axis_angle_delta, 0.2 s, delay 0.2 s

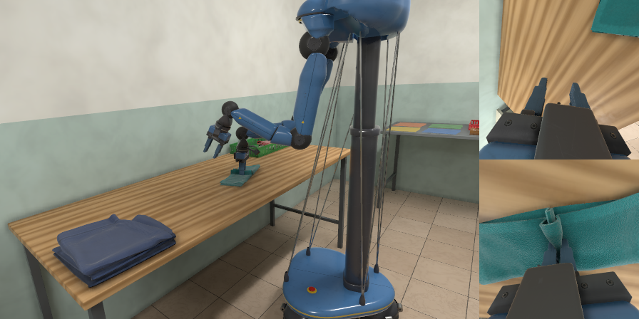R 496 -14 19, 7 -2 -100, 6 -100 2, 10. L 532 268 201, 49 0 -87, -87 0 -49, 44. Base. Camera -91 1417 505, 37 -89 -26, -93 -37 -5

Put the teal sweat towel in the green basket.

right position: 0.0 -0.2 2.2; rotation: -0.24 -0.97 -0.01 0.4; gripper: 0.6
left position: 0.1 0.0 0.0
base: 0.0 0.0 0.0
